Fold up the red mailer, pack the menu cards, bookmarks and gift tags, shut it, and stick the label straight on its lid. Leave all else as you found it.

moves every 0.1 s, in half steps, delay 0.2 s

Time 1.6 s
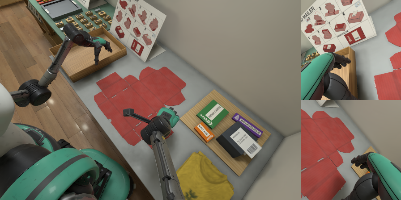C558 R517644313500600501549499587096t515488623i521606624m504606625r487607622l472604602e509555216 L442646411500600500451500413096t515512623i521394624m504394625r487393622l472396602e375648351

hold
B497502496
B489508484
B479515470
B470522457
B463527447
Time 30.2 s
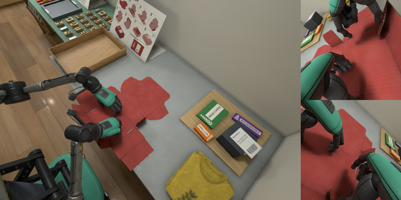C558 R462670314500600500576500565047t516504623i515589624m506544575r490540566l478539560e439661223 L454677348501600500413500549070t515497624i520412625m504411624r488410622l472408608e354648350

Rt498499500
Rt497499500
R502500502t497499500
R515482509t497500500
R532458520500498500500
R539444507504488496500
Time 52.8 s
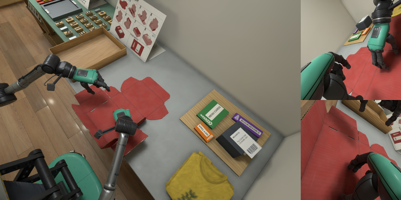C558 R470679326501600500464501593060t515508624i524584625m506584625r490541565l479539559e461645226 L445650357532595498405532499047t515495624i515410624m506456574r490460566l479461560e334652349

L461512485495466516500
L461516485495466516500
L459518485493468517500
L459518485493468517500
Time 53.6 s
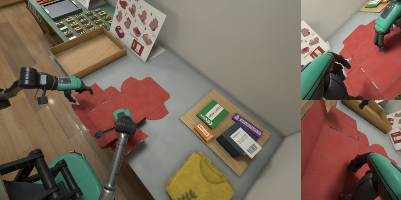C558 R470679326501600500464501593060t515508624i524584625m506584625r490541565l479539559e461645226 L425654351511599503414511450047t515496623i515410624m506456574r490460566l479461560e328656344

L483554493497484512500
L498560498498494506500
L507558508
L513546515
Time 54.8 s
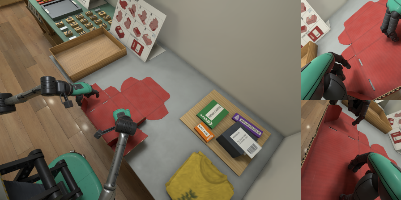C558 R470679326501600500464501593060t515508624i524583625m506584625r490541565l479539559e461645226 L431668354500600500426500433048t509497623i515410624m506456574r490460566l479461560e336658340

L524502442t506499500
L508502443t505500500
L501502464
hold
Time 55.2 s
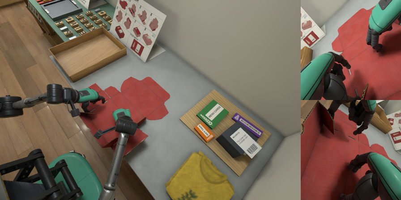C558 R470679326501600500464501593060t515508624i524584625m506584625r490541565l479539559e461645226 L439668343500600500425500433045t512494623i515410624m506456574r490460566l479461560e346660336

Lt502502500
Lt501502500
L504498504t500502500
L517478519
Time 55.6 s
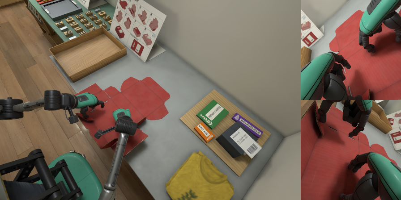C558 R470679326501600500464501593060t515508624i524584625m506584625r490541565l479539559e461645226 L438668340500600500426500433046t514494623i515410624m506456574r490460566l479461560e346660335

L527458536500502498500t499501500
L513444543506514494500t498501500
L489442543509526487500t501501500
L467456541511534481500
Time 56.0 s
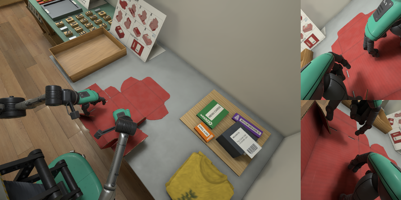C558 R470679326501600500464501593060t515508624i524584625m506584625r490541565l479539559e461645226 L441663343501600500425500434047t514496623i515410624m506456574r490460566l479461560e350658337

L451476540508538479500t502500500
L443500540506542479500
L441520541504544480500
L441530541502544480500
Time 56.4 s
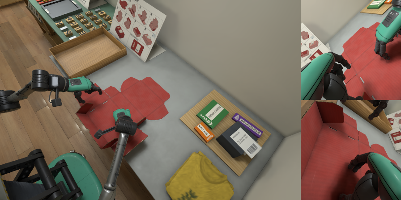C558 R470679326501600500464501593060t515508624i524584625m506584625r490541565l479539559e461645226 L434653353516599506411517457048t515496623i515410624m506456574r490460566l479461560e329655344

L439534539502544480500
L439534541502544480500
L441534543500544480500e419456488
L445540542500542480500e450478482
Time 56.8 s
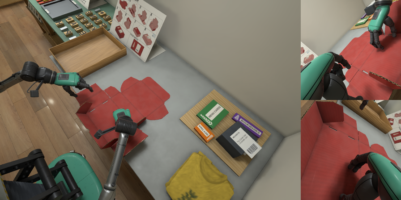C558 R470679326501600500464501593060t515508624i524584625m506584625r490541565l479539559e461645226 L420659361532595501406532490047t516496623i515410624m506456574r490460566l479461560e302646343

L449546540501538482500e478502478
L466554527501526488500e498518478
L487558513500514494500e509520481
L500558504
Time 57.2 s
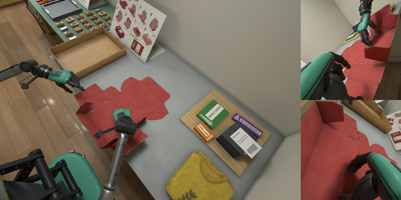C558 R470679326501600500464501593060t515508624i524584625m506584625r490541565l479539559e461645226 L409667370545589491412545517047t516496623i515410624m506456574r490460566l479461560e295645338

L508550501500502500500
L517530493
L525510488
L523494488500502502500
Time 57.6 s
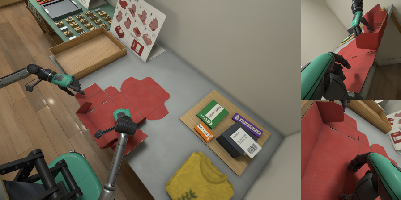C558 R470679326501600500464501593060t515508624i524584625m506584625r490541565l479539559e461644226 L408677370546588489414547520047t516496623i515410624m506456574r490460566l479461560e297648336

L517482491500506500500
L514472493500508500500t498499500
L512464495498512500500t497499500
L516458493498524500500
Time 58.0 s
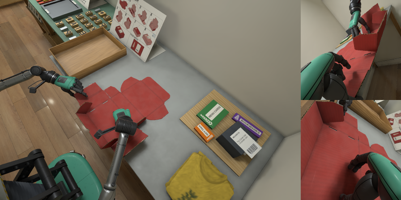C558 R470679326501600500464501593060t515508624i524584625m506584625r490541565l479539559e461645226 L412676368546588489415547522048t515496623i515410624m506456574r490460566l479461560e299649338

L525456492500534500500t498498500
L535452489500540502500
L541450485502542506500
L547452478505538508500
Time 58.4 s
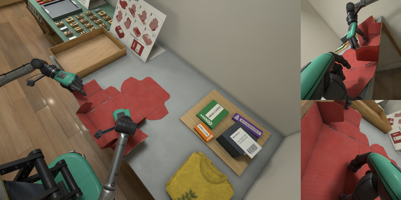C558 R470679326501600500464501593060t515508624i524583625m506584625r490541565l479539559e461645226 L415667366543588481419547536048t513496623i515410624m506456574r490460566l479461560e305647344

L552456470505532508500
L557460462507522510500t500499500
L559464457507512510500
L557468452
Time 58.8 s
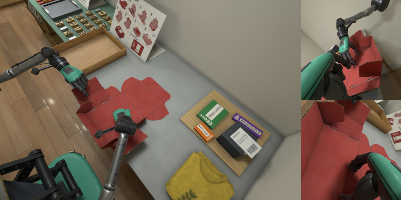C558 R470679326501600500464501593060t515508624i523584625m506584625r490541565l479539559e461645226 L425656359531591473432541560047t513496623i515410624m506456574r490460566l479461560e325643356

L552472448502500502500
L554482444504500502500t499499500
L556492444504500504500t498498500
L556506444504500506500t498498500
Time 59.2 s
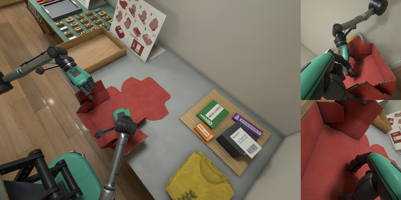C558 R470679326501600500464501593060t515508624i523584625m506584625r490541565l479539559e461645226 L434650349526593475432536564047t513496623i515410624m506456574r490460566l479461560e333643358

L550510448504500506500t498498500
L523486480
L495456512
L484440523
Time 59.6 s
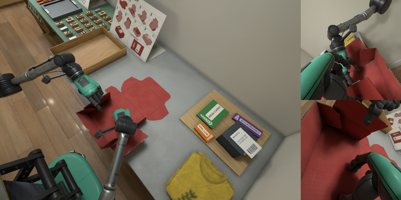C558 R470679326501600500464501593060t515508624i524584625m506584625r490541565l479539559e461645226 L446649336522595478431531565047t511496623i515410624m506456574r490460566l479461560e345643357

L487442519500500500500
L495464510
Lt502500500
Lt503501500
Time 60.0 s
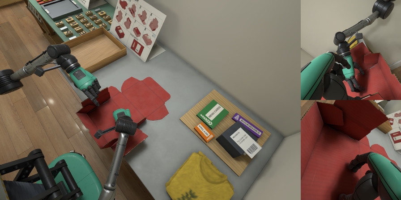C558 R470679326501600500464501593060t515508624i524584625m506584625r490541565l479539559e461645226 L443638340523595479431531565046t511495623i515410624m506456574r490460566l479461560e345640360

Lt503501500
Lt503501500
hold
L504502504i500501499
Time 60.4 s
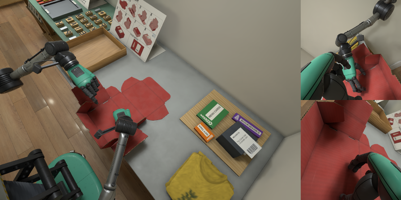C558 R470679326501600500464501593060t515508624i524584625m506584625r490541565l479539559e461645226 L443636340523595479431531565046t514495623i515410624m506456574r490460566l479461560e345639360

L516508523506500502500t500497496i500506491
L532520554516500505500t500491488i500511483
L542528575523502508500t501489484i501510486
L544530581523502508500t501489488i501509493
